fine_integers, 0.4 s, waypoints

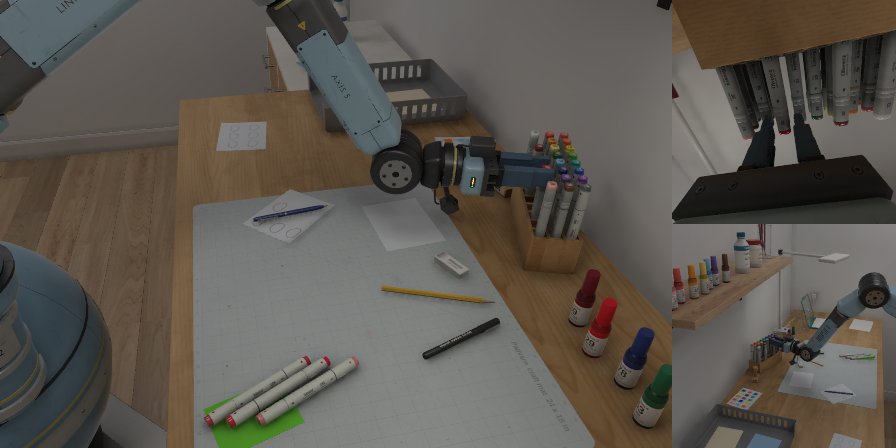R 773 621 149, 90 43 0, -43 90 0, 28. Camera 918 -178 589, -45 68 -58, 84 55 0
77331,62139,14895,-3483,15469,3433,2811

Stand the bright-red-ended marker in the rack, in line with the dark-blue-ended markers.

73423,60300,15774,-3464,15468,3434,2811
